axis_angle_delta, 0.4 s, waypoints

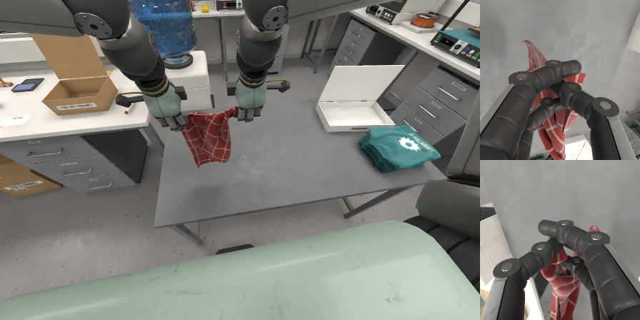R 521 -102 1102, 35 -1 -94, -94 1 -35, 0, tips 0 -6 143, 23 -12 141, 0 11 149, -23 0 144. L 522 106 1104, 35 -1 -94, 94 -1 35, 0, tips 0 -2 142, 23 12 140, 0 -14 148, -23 7 141. Base. Head -10 55. Camera 126 -12 1428, 56 -10 -82, -17 -98 0

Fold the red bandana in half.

right position: -2.0 0.1 -2.1; rotation: 0.97 0.22 -0.06 0.9; thumb: 0.0 2.0 -1.2; index: 0.0 0.1 -0.1; middle: 0.0 -2.0 -0.9; ring: 0.0 -0.8 -0.4
left position: -2.0 0.1 -2.1; rotation: 0.19 0.97 0.16 0.2; thumb: 0.0 -1.7 -1.1; index: 0.0 0.1 0.0; middle: 0.0 2.0 -0.8; ring: 0.0 0.2 -0.1
base: 0.0 -0.1 0.0
